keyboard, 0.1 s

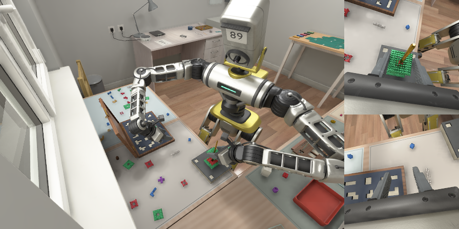R -30 673 605, 58 71 40, 57 0 -82, 50. L 193 645 475, -40 70 58, 82 -1 57, 52. Base. Camera 759, 0 66 75, 100 0 0

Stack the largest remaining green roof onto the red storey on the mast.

L> d1 f11 x8
